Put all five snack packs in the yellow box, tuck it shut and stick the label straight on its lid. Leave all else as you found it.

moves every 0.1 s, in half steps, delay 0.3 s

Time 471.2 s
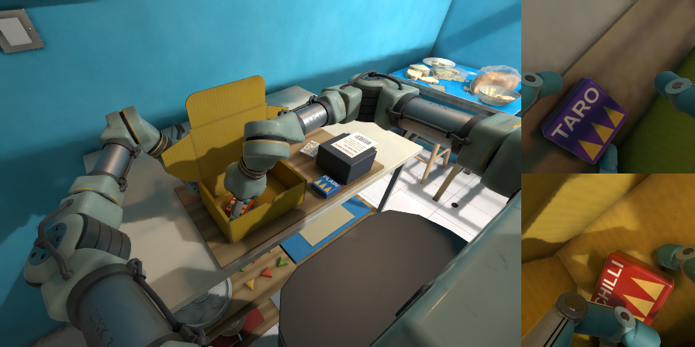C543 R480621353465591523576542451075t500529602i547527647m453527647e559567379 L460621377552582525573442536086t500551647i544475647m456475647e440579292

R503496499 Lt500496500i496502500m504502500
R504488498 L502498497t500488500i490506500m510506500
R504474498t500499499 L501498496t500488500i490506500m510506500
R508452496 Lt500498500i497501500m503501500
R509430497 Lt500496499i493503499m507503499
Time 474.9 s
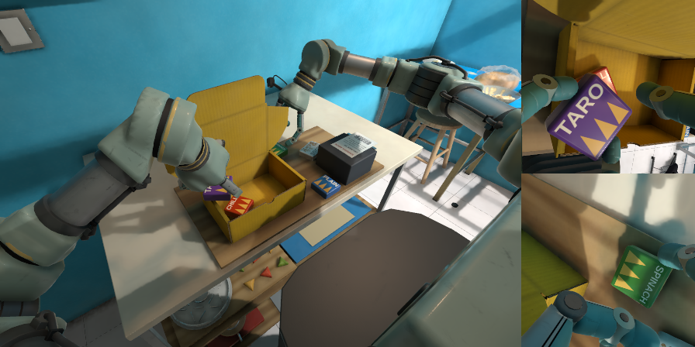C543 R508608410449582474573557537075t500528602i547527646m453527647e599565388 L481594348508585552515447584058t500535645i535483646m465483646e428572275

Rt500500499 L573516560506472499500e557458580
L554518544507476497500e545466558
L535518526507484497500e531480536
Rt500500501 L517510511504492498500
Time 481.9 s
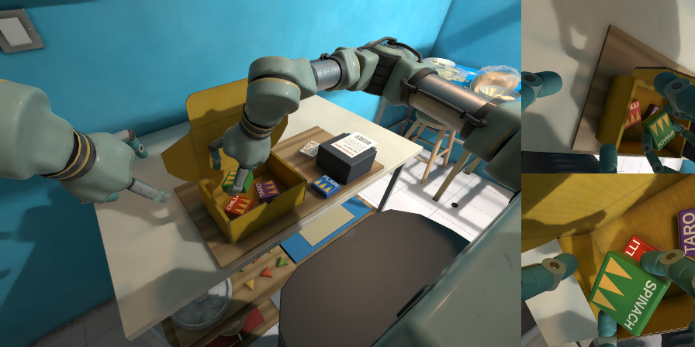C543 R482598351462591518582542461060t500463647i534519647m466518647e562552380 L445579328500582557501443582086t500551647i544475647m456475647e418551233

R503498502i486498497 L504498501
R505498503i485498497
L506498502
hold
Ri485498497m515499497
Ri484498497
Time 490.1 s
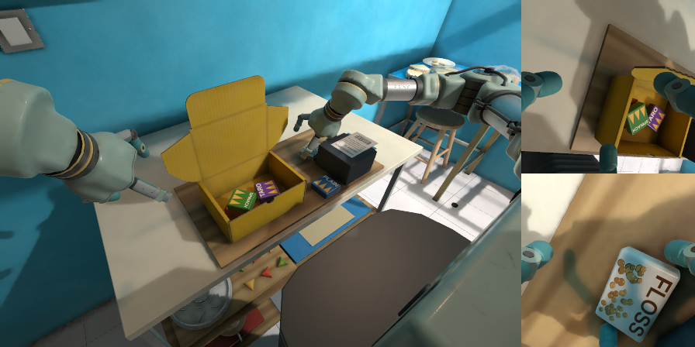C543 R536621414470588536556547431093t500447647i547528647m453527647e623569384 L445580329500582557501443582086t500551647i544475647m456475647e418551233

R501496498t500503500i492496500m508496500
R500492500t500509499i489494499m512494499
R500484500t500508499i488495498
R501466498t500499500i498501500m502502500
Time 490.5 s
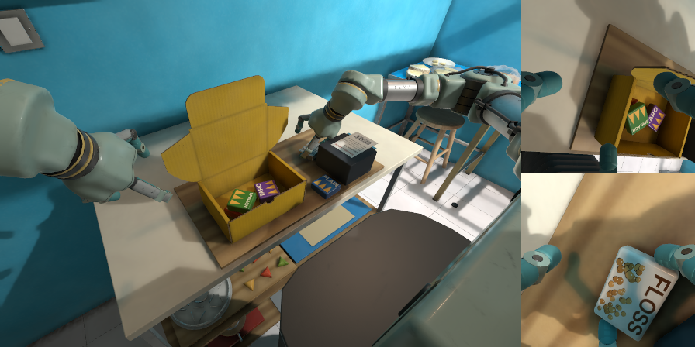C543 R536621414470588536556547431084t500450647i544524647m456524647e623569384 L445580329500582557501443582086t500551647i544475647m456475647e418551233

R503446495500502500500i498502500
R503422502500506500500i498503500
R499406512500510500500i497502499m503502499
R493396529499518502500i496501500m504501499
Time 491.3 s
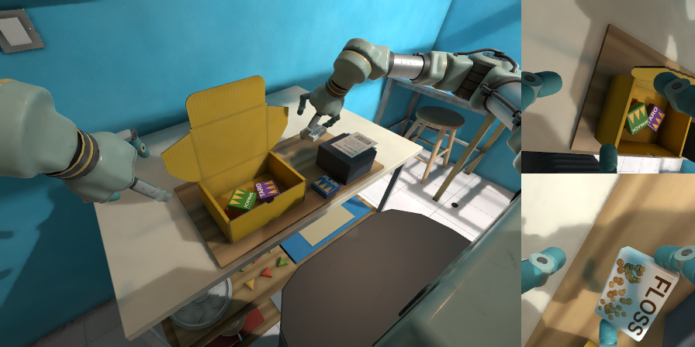C543 R535601418473588538549547426084t500452647i544526647m456526646e620558386 L445579329500582557501443582086t500551647i544475647m456475647e418551233

R491442436501526503500m506498500
R494460399499522502500i494497500
R495472380500518500500i493497500
R493484372500516500500m507498500
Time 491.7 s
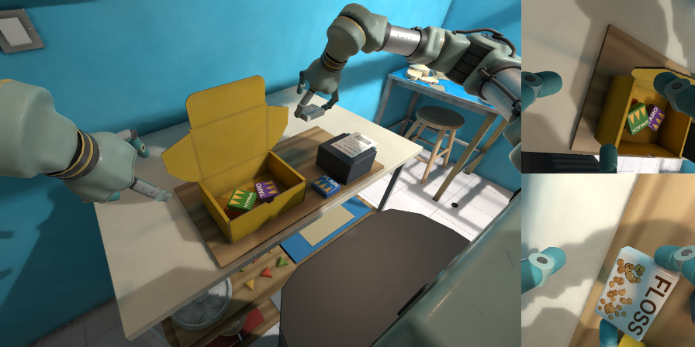C543 R532589418478588542535547419084t500452647i544526647m456526646e615552387 L445580329500582557501443582086t500551647i544475647m456475647e418551233

R488490371501514498500i493498499
R479496372501514498500i493498499e425464500
R466500375503516499500m508498499e402454494
R451506384504518498500i492499499e379444486
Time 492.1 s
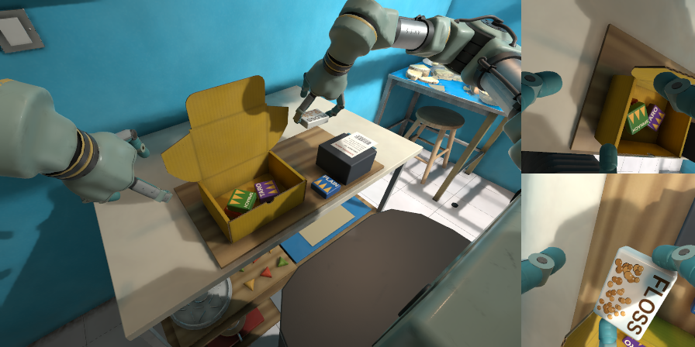C543 R531584395483588545525548416082t500452647i543524647m457525647e608544387 L445579329500582557501443582086t500551647i544475647m456475647e418551233

R434512397504522498500e361440473
R416520417507524497500m508499499e347448461
R405530437508528498500m509499499e345460450
R403540458511528498500
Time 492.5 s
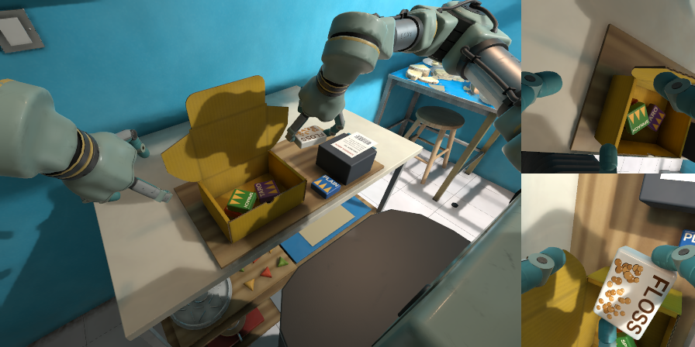C543 R523585375488587548516550415082t500452647i543524646m457524647e588535385 L445579329500582557501443582086t500551647i544475647m456475647e418551233

R410546475510528500500i491499499e374502451
R433546488509522501500e404512459
R455540496506518502500
R478524500504510501500m510499499 L506496499
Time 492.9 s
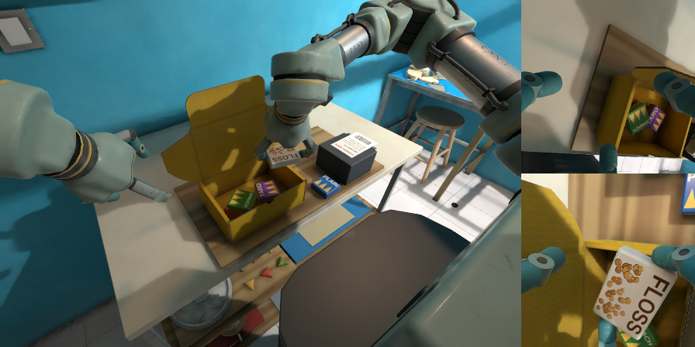C543 R507591366499584555503555416081t500452647i543524646m457524646e563530376 L445580329500582557501443582086t500551647i544475647m456475647e418551233

R493510500
R500500500m510499500
Ri490499500
hold
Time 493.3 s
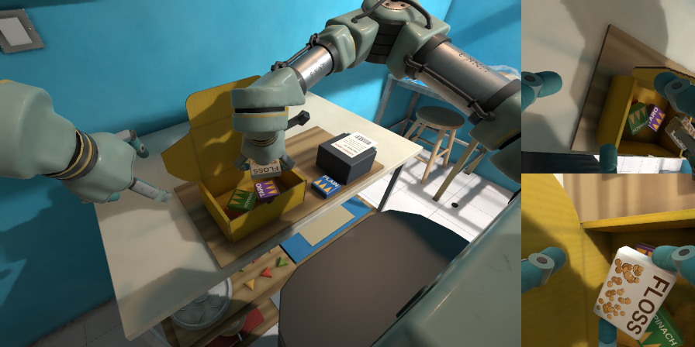C543 R500597366503582557496557418081t500452647i543524646m457524646e554532372 L445580329500582557501443582086t500551647i544475647m456475647e418551233

hold
R502508501
R503520502i490498499m511499499
R504540508e495522504
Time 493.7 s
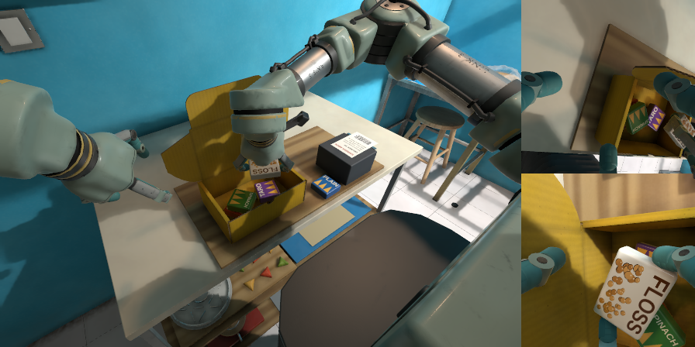C543 R500597366503582557496557418082t500452647i543525647m457524647e554532372 L445580329500582557501443582086t500551647i544475647m456475647e418551233

R504550508e493522503
R503558509
R503554509i489498498m511498498
R503546507
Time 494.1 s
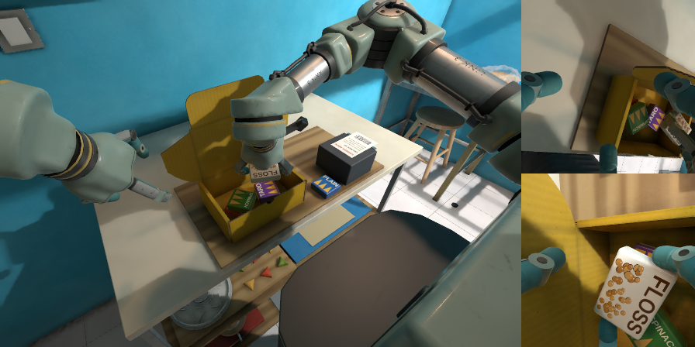C543 R500603367503582557496557418082t500452647i543525647m458525647e553535372 L445580329500582557501443582086t500551647i544475647m456475647e418551233

R504536505e497524505
R502526504i489498499e494508498
R503516502m511499499e493498495
hold
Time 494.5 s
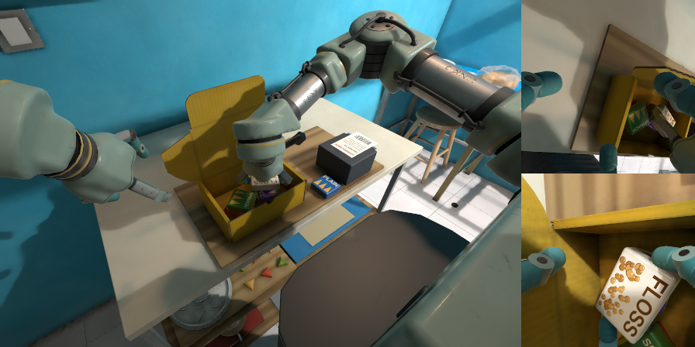C543 R500612368503582557496557418081t500452647i542524646m458524646e552540373 L445580329500582557501443582086t500551647i544475647m456475647e418551233

hold
R502498501
hold
hold
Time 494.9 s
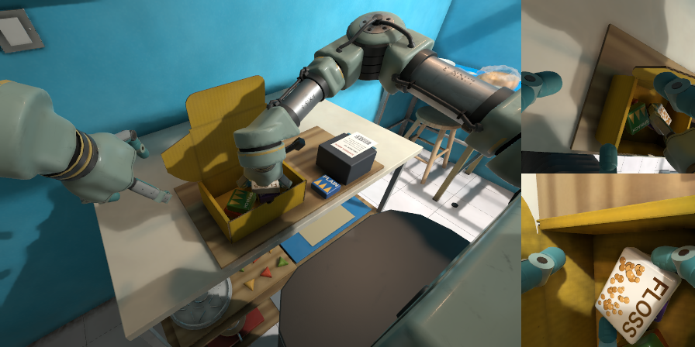C543 R500614369503582557496557418080t500452647i542524646m458524646e552539373 L445580329500582557501443582086t500551647i544475647m456475647e418551233

R503498499
Rm511500499
R504498501i488499500
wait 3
Rt500496500i492501499m507502500
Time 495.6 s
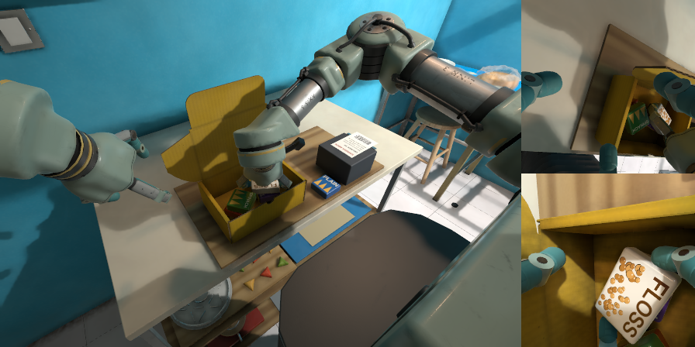C543 R500614369503582557496557418080t500452647i542524647m458524646e552539373 L445580329500582557501443582086t500551647i544475647m456475647e418551233

R504496498t500491500i497504500m501505501
Ri499505500m500505501
Ri500504500m500504500
R503494499i501502500m499502500
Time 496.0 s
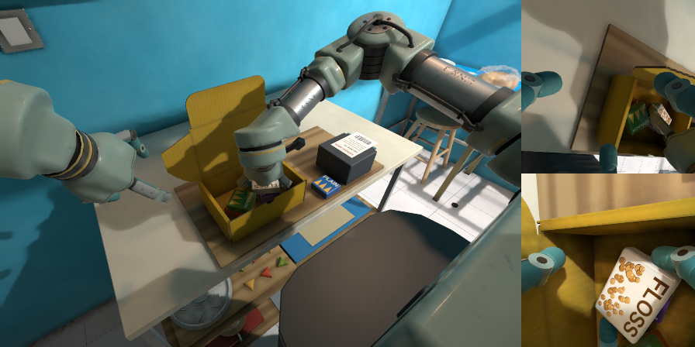C543 R501614369503582557496557418083t500450647i542525647m458525647e552539373 L445580329500582557501443582086t500551647i544475647m456475647e418551233

R502488497i502501500m499502500
R502470494i502501500m498501500
R502448489i503500500m498500499
R507424483498494499500i504499499m496499499
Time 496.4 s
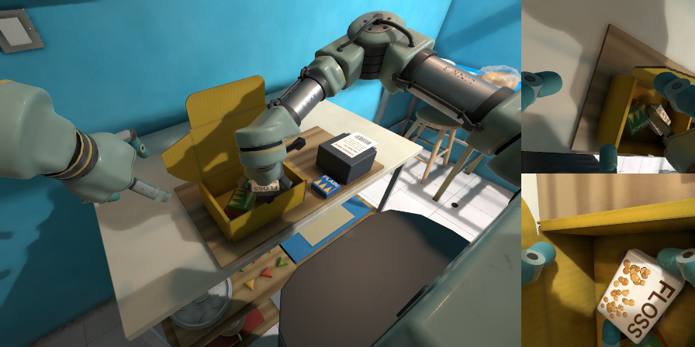C543 R501614369503582557496557418093t500443647i544529647m455530647e552539373 L445580329500582557501443582086t500551647i544475647m456475647e418551233

R512408475493488495500i504499500m497498500
R524406458490478490500
R537416443485470487500
R555438426484460484500
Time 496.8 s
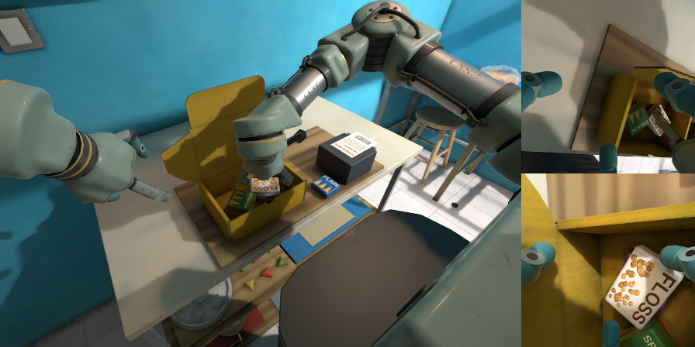C543 R501605367502582557498557418096t500443647i547529647m452529647e554531372 L445580329500582557501443582086t500551647i544475647m456475647e418551233

R568458418480454484500
R576478424480448484500
R573490439478444483500
R565498465479440485500
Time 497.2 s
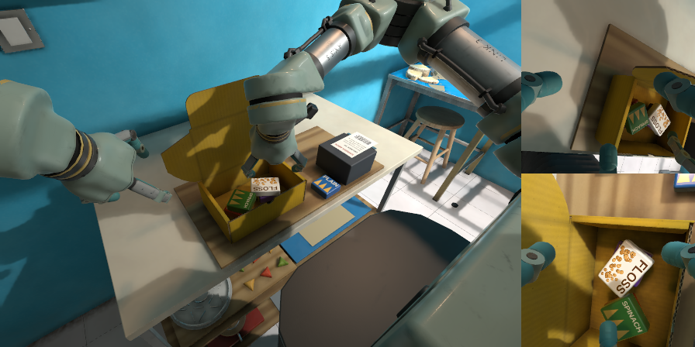C543 R507592357498587550518549415098t500443647i549529647m451528647e561522371 L445580329500582557501443582086t500551647i544475647m456475647e418551233

R553504490477436487500
R543508515478434490500
R534510533480432491500
R530512545482430495500
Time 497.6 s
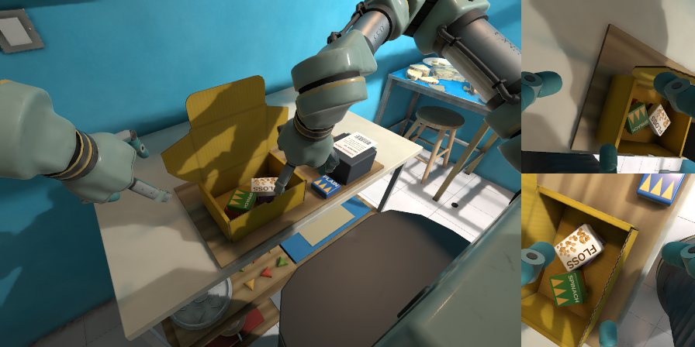C543 R519590346492593537550536421098t500443647i549529647m451528647e572522376 L445580329500582557501443582086t500551647i544475647m456475647e418551233

R527512550482430498500
R527514552484428502500
R528514551487428505500
R532516549489428509500
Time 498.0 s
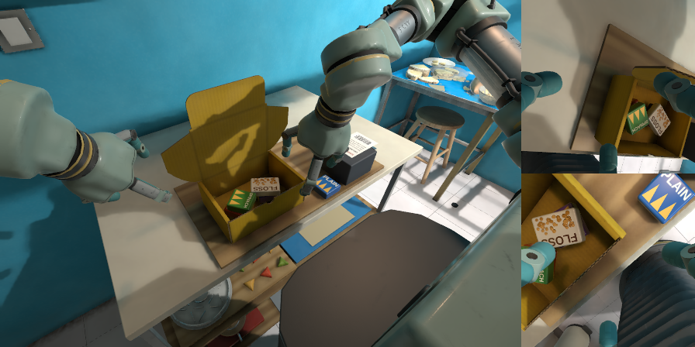C543 R524592351485597520580524445098t500443647i549529647m451528647e590529383 L445580329500582557501443582086t500551647i544475647m456475647e418551233

R536518546490428510500
R540520541491428513500
R541524535492428516500
R542528526494430520500
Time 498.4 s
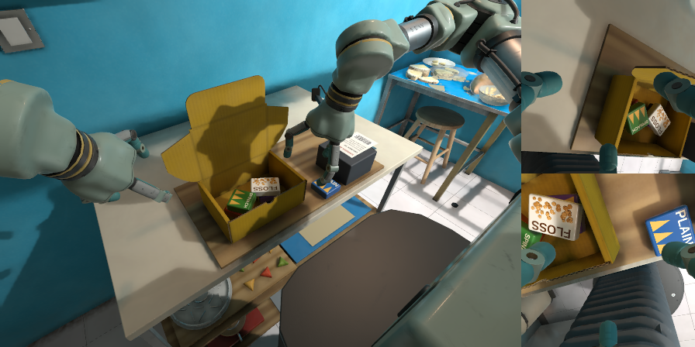C543 R528595360477597504595524481098t500443647i549529647m451528647e609537385 L445580329500582557501443582086t500551647i544475647m456475647e418551233

R541532521495432521500
R536536515497436522500
R528538512499440523500
R520536506498450521500
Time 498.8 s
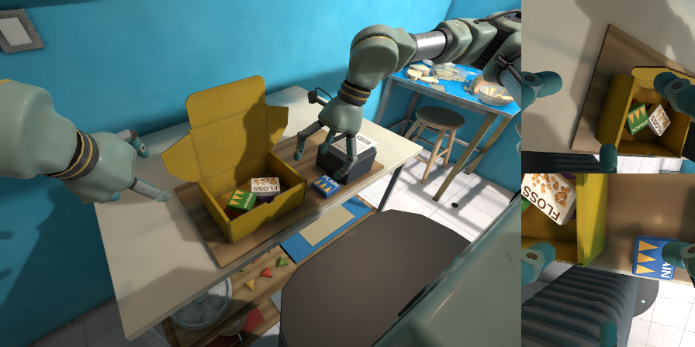C543 R535600365469594487592533520098t500443647i549529647m451528647e625546384 L445580329500582557501443582086t500551647i544475647m456475647e418551233

R514530505500464517500
R507518500500478510500
hold
R501498498
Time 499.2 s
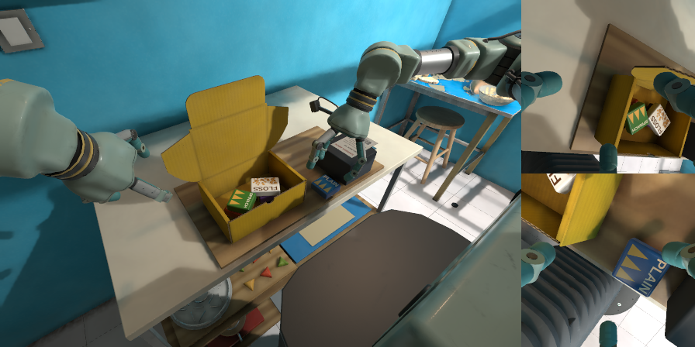C543 R539606367464590475577543546098t500443647i549529647m451528647e631551382 L445579329500582557501443582086t500551647i544475647m456475647e418551233

hold
hold
hold
hold
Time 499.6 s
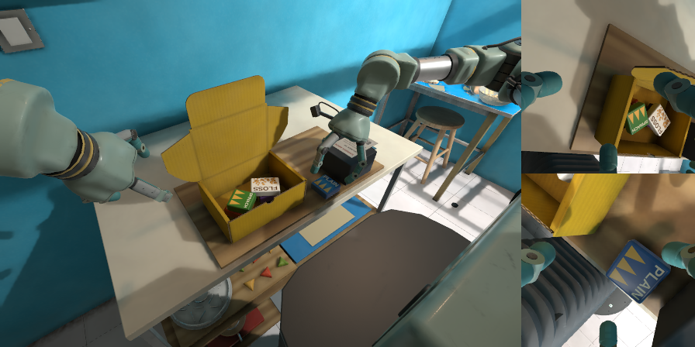C543 R540608367463588472570547554098t500443647i549529647m451528647e633554382 L445579329500582557501443582086t500551647i544475647m456475647e418551233

hold
R499498497
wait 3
R499510497t500505500i497498500m503498500
R498522496
R496540495500502500500i497498500m504498500
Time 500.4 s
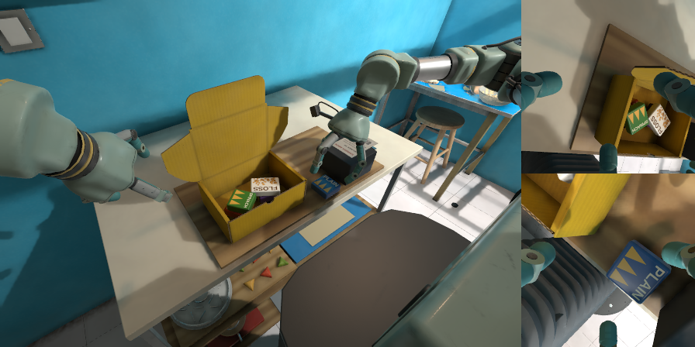C543 R540608367463588472570547553098t500443647i549529647m451528647e632553382 L445579329500582557501443582086t500551647i544475647m456475647e418551233

R496548495t500503500i496498500m503498500
R496550495t500501500i496498500m503498500
R496544495t500501500i498499500
R498534496t500503500i497498500m504498500e492510504
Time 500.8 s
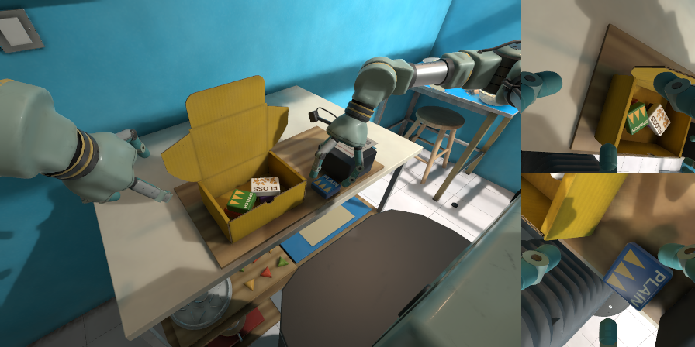C543 R539614367463588472571547553089t500448647i546527647m455526647e632556382 L445579329500582557501443582086t500551647i544475647m456475647e418551233

R499524497t500501500i500499500m500500499
R499512497
Rt500499500m498501500
hold
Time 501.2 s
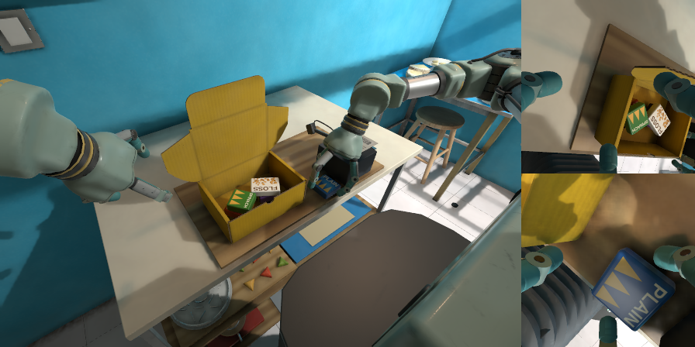C543 R539621366463588472571547553083t500451647i543525647m458524647e631559383 L445580329500582557501443582086t500551647i544475647m456475647e418551233

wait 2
R503498499t500508500i493496500m507496500
R504498501t500512500i490494500m510494500
Ri491495500m510494500
Rt500504499i495497499m505497499
